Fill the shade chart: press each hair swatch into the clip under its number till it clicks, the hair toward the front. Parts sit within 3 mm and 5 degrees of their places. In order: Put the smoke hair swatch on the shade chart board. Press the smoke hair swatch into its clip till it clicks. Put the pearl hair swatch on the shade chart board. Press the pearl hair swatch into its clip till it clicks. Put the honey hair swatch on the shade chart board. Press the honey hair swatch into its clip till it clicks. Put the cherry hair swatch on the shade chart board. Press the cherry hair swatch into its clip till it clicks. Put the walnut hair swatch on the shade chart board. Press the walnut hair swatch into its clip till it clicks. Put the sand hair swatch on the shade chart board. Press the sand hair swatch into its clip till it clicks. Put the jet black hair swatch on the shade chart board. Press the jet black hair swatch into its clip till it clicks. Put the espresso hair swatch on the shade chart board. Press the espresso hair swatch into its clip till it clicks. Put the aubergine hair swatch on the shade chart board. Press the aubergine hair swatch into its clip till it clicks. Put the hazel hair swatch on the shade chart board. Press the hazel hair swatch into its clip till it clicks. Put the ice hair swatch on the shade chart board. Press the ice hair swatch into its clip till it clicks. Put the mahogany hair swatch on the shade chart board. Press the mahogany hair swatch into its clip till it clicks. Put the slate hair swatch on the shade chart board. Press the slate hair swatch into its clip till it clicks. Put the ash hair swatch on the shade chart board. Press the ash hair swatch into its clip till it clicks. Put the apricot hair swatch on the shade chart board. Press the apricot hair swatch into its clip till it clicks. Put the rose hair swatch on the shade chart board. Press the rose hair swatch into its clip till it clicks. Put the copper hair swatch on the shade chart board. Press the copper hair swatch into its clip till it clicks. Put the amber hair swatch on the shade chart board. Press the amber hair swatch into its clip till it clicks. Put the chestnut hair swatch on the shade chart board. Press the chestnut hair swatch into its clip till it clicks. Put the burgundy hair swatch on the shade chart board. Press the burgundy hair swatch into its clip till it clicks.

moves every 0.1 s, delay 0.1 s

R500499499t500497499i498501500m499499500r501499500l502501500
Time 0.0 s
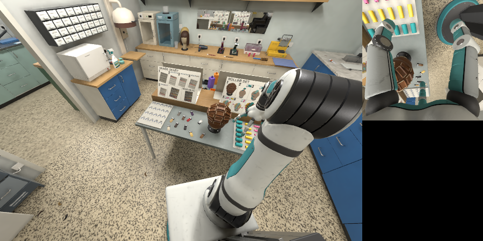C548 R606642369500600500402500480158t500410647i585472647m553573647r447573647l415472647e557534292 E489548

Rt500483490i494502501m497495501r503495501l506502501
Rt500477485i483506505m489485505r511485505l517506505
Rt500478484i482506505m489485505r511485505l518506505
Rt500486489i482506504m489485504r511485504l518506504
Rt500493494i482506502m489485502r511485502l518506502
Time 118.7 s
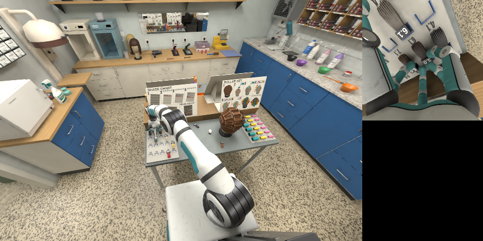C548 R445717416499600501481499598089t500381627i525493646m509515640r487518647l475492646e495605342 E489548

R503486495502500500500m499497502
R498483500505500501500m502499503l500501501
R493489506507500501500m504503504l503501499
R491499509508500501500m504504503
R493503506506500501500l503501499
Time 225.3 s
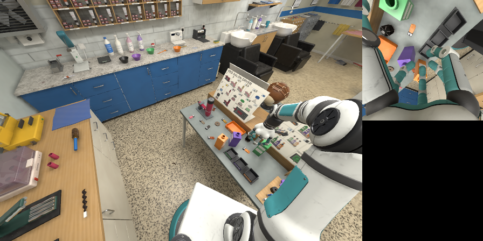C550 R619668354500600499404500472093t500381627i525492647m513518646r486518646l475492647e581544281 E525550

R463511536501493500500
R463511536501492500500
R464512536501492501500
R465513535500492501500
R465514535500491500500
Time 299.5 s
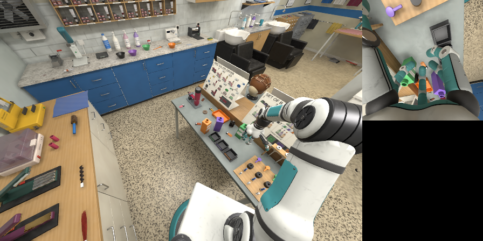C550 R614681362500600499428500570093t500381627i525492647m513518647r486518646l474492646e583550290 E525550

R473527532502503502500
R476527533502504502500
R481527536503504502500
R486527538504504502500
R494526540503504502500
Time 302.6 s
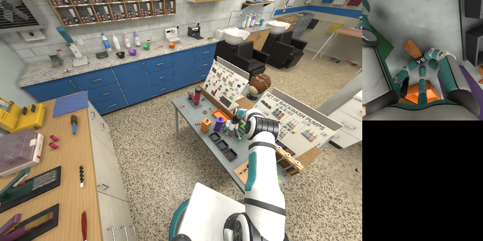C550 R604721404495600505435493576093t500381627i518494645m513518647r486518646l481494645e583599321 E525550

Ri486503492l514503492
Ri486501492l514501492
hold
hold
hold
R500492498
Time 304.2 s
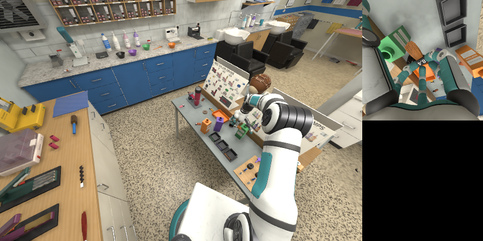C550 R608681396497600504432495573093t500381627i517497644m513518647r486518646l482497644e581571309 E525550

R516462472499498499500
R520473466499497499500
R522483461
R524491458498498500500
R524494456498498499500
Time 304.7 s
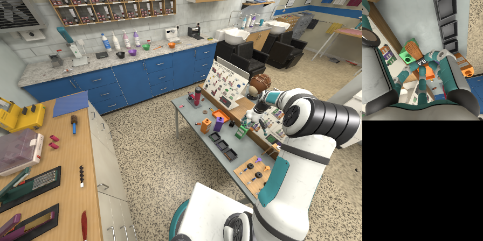C550 R618666379499600503429497570093t500381627i517497644m513518647r486518646l482497644e583556296 E525550

R523495455499498499500
R522495454499498499500
R521498454
R519502457499499500500
R515504465499499500500
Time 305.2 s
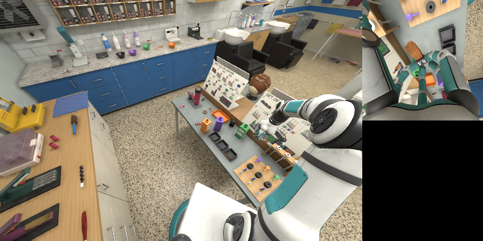C550 R630665355500600501427499568093t500381627i517497644m513518647r486518646l482497644e585547283 E525550

R510504475
R505502486
hold
hold
hold
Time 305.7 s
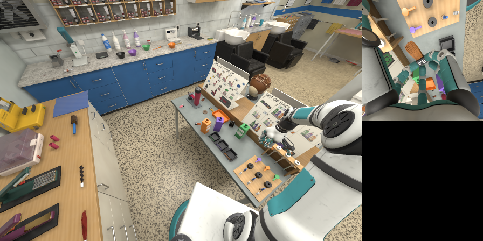C550 R634667346500600500426500567093t500381627i517497644m513518647r486518646l482497644e586544278 E525550

hold
B500499500
B497493500
B492482500
B486470500
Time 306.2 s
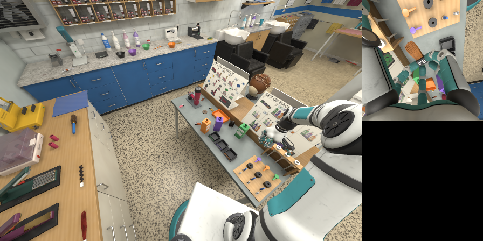C550 R635667346500600500426500567093t500381627i517497644m513518647r486518646l482497644e586544278 E525550

R503499496 B482460500
B480454501
B480454501
B482458500
B485465500
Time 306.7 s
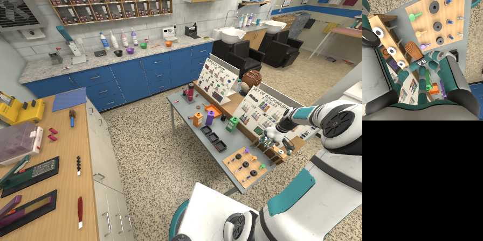C550 R634667346500600500426500568093t500381627i517497644m513518647r486518646l482497644e584545281 E525550

B490476500
B495488500
B500492500
B503484500
B506469500
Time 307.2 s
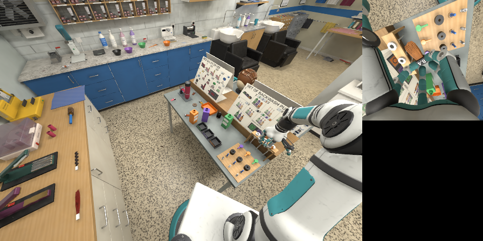C550 R634666346500600500426500567093t500381627i517497644m513518647r486518646l482497644e587544279 E525550

B508456500
B509447500
B510442500
B510441500
B510444499
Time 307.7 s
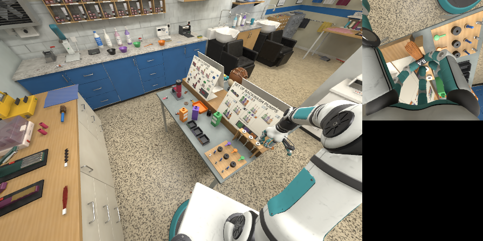C550 R634667346500600500426500568093t500381627i517497644m513518647r486518646l482497644e583545280 E525550

B509451499
B507461500
B504473500
B502487500
B504493500
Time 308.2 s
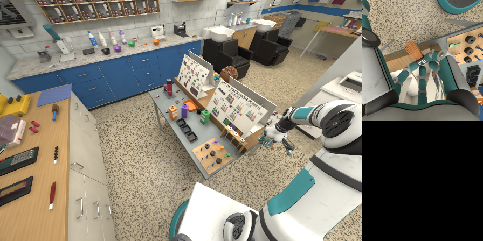C550 R633667346499600500426499567093t500381627i517497644m513518647r486518646l482497644e584545279 E525550

B511487500
B521476500
B529466500
B535458500
B538454500
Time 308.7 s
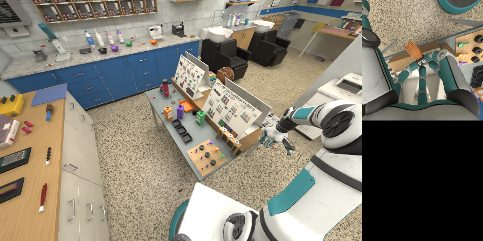C550 R635666346500600500426500568093t500381627i517497644m513518647r486518646l482497644e585545278 E525550

B538455500
B535458500
B531463500
B524471500
B516481500
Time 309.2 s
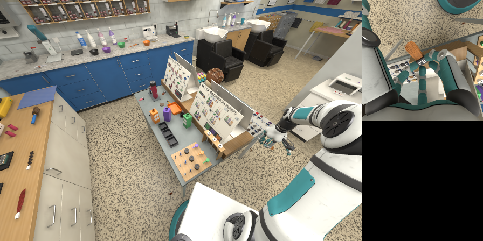C550 R634667346500600500426500567093t500381627i517497644m513518647r486518646l482497644e583545278 E525550

B507492500
B505497500
B510495500
B519489500
B527484500
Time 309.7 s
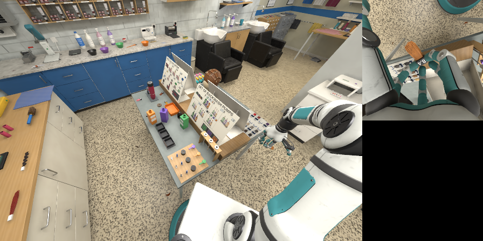C550 R635666347500600500426500568093t500381627i517497644m513518647r486518646l482497644e587544279 E525550

B534480500
B540477500
B545475500
B547473500
B549472500
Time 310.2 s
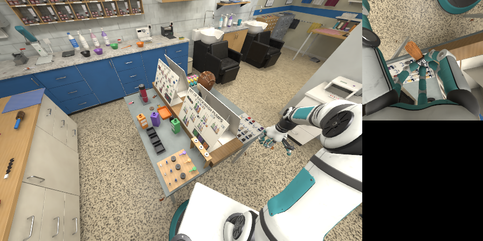C550 R634667346500600500426500568093t500381627i517497644m513518647r486518646l482497644e584545277 E525550

B550472500
B549472499
B546473499
B542476500
B538479500
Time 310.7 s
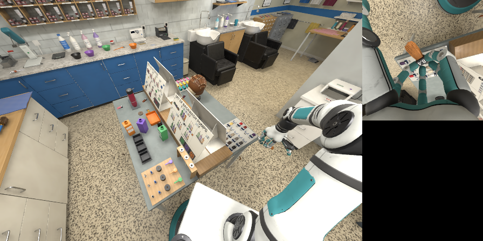C550 R634667346500600500426500567093t500381627i517497644m513518647r486518646l482497644e584545277 E525550

B532482500
B525485500
B517490500
B509495500
hold
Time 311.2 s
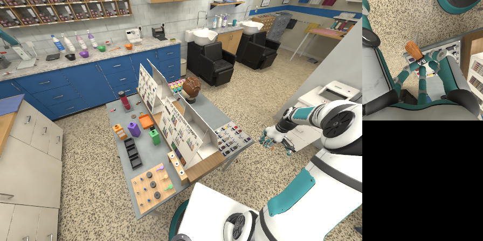C550 R634667346500600500426500567093t500381627i517497644m513518647r486518646l482497644e585544277 E525550

hold
hold
hold
hold
hold
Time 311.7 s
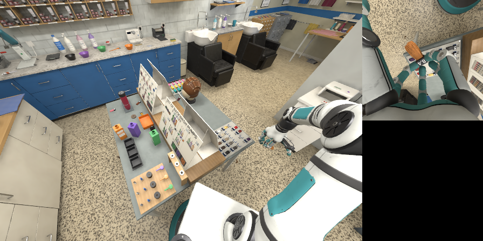C550 R634667346500600500426500568093t500381627i517497644m513518647r486518646l482497644e586544279 E525550

hold
R498500502
R496502506
R495503508500499500500
R494503509500498500500
R490505516500494500500
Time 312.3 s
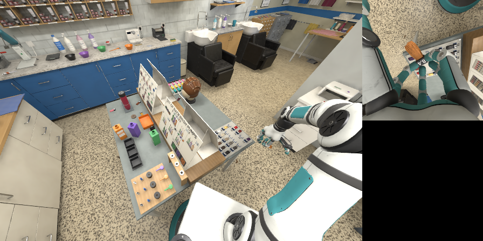C550 R633668349500600500426500567093t500381627i517497644m513518647r486518646l482497644e586545280 E525550

R485509526500488501500
R480514536500482501500
R478517541500477501500
R477519541500474501500
R477521541501472502500
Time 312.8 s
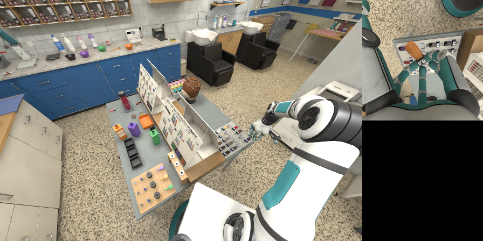C550 R624674365499600499411499545093t500381627i517497644m513518647r486518646l482497644e586553291 E525550

R477522540501471502500
R479524538501470502500
R480527536501470502500
R480531535501471502500
R482535532501473502500
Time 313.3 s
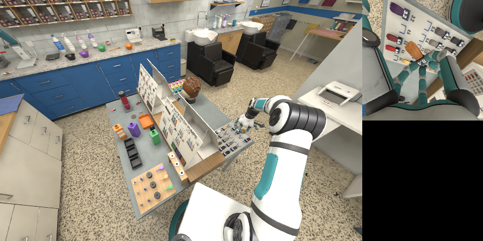C550 R612687386496600497400496492093t500381627i517497644m513518647r486518646l482497644e584569307 E525550

R484538529502475502500
R488540522502478502500
R492539515502482502500
R496531507501490501500
R499520502501496500500
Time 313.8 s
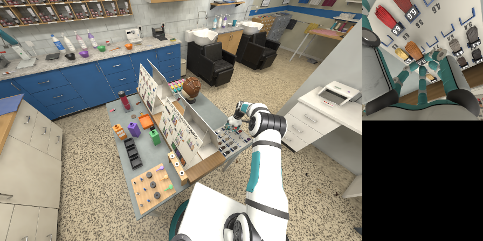C550 R603708400494600496414493450093t500381627i517497644m513518647r486518646l482497644e582592319 E525550

R501510500
R501505499
hold
hold
hold
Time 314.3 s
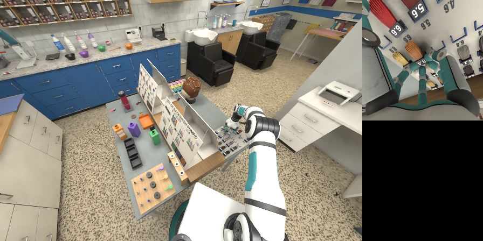C550 R603715401494600496416493446093t500381627i517497644m513518647r486518646l482497644e582598321 E525550

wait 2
R499504498
R498508498
R498507498
R500504499
hold
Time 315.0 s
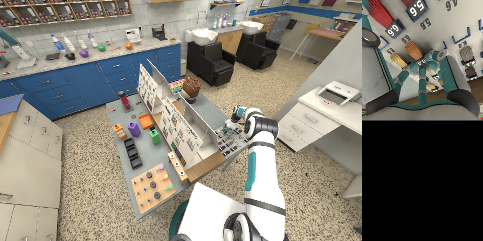C550 R602718401494600496416493447093t500381627i517497644m513518647r486518646l482497644e582599321 E525550

hold
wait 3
Ri506498500l494498500
hold
Ri506498499l494498499
R500499498i506497499l494497499
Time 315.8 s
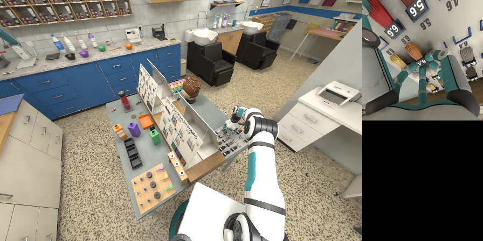C550 R602718401494600496416493447093t500381627i520496644m513518647r486518646l479496644e582600321 E525550

Ri505497501l492496501
Ri503498502l489494503
Rl489494505
Rl491495504
Rl493497504
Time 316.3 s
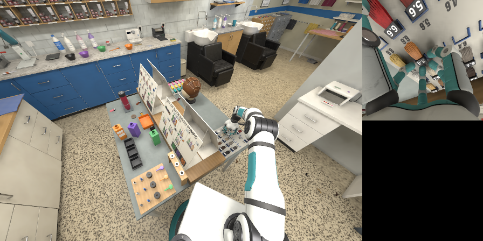C550 R602718401494600496416493447093t500381627i526493645m513518647r486518646l474493643e582599321 E525550

Rl494498504
Rl495499503
Rl494499503
R500500499l493499504
R499493499l491499504
R499486499500500499500l490498503
R502485504501501498500
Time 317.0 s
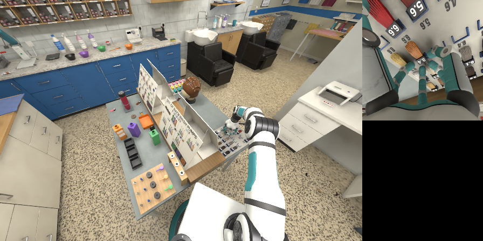C550 R602716401494600497416493447093t500381627i526493645m513518647r486518646l471493647e582598321 E525550

R505488508502502497500l501499499
R507495512502502496500i499499501l507500499
R507501512502501497500l508500499
R504506507
R500508500
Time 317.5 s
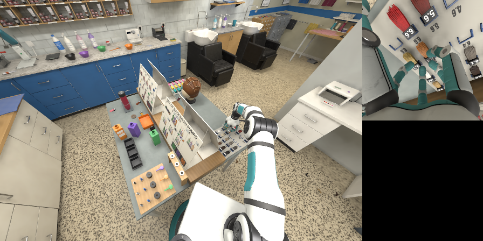C550 R605713407499600500414499448093t500381627i526492646m513518647r486518646l472492647e581599321 E525550

R498508496l502500500
R497507496
R498509497m501503501
R498509497m502506504
R499509498m501508505
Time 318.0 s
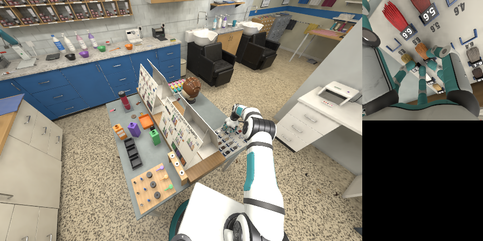C550 R604716407500600500414499449091t500381627i525492646m512514644r486518646l475492647e581601323 E525550

Rm500509505
Rm500511505
Rm499513505
R499507498m499514505
R500500499m499515505
R501491500501501499500
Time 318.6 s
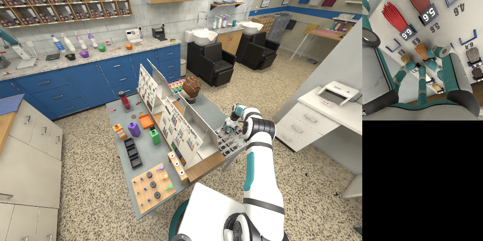C550 R604716407499600499414499448091t500381627i525492646m511515644r486518646l475492647e581602323 E525550

R501474498501504499500m501514504
R501457495501508500500m504503502
R502449489500514500500m503493500
R502450484500519500500i500500501m502490499
R503453478500523500500m500492498
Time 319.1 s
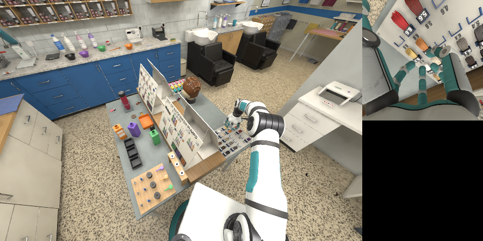C550 R605701404500600500409500459098t500381627i525492646m513527649r486518646l475492647e581588318 E525550

R504456471500525501500m500495498
R506460465499526501500
R506465461499527500500
R506471457499528500500
R507475453499529500500
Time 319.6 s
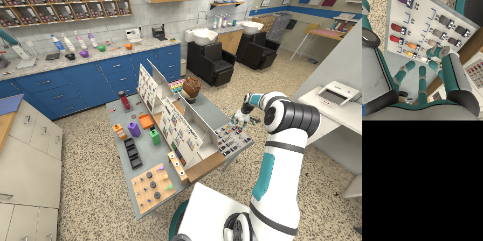C550 R607678389500600501400500505093t500381627i525492647m514518647r486518646l475492647e580564305 E525550

R508479451499528500500
R507483450499527500500
R507487449499526501500
R507490449499524501500
R508492449500522500500
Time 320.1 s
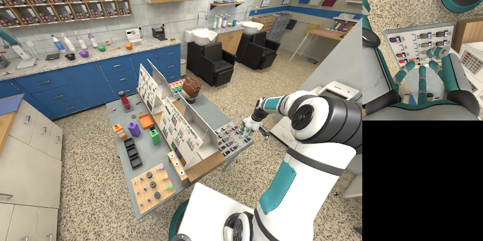C550 R611668363500600500416500554093t500381627i525492647m514518647r486518646l475492647e578546286 E525550

R507494451500518500500
R506496458499512500500
R505498468499506500500
R503499482
R501499493
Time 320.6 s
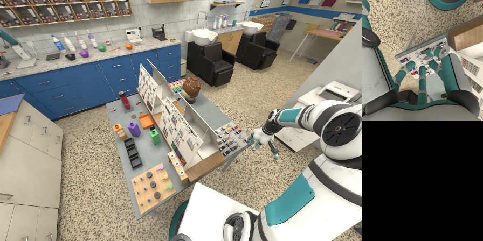C550 R614665341500600501435500576093t500381627i525492647m514518647r486518646l475492647e576538272 E525550

R500499498499500500500
hold
hold
R500499499 B495503500
B487508500
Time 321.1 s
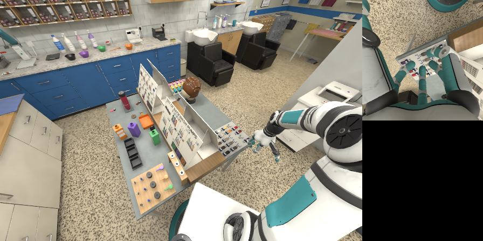C550 R615665339500600500435500576093t500381627i525492647m514518647r486518646l475492647e576538271 E525550

B478514500
B470519500
B462523500
B456526500
B452529499
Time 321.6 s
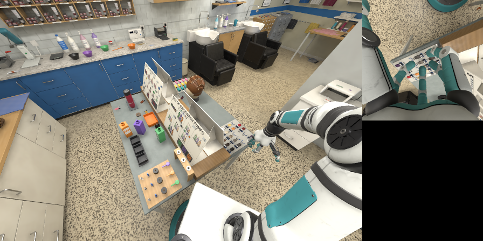C550 R614665338500600500435500576093t500381627i525492647m514518647r486518646l475492647e575537270 E525550

B449532499
B448533500
B448532500
B450530500
B454528500
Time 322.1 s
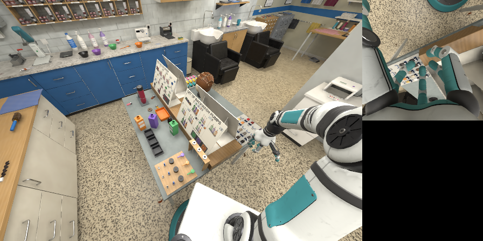C550 R615665339500600500435500576093t500381627i525492647m514518647r486518646l475492647e576538271 E525550

B460525500
B466521499
B474516499
B482511500
B491505500
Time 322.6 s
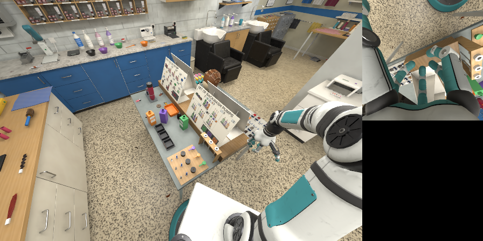C550 R615665339500600500435500576093t500381627i525492647m514518647r486518646l475492647e577538271 E525550

B496504500
B493509500
B486518501
B478526501
B473532500
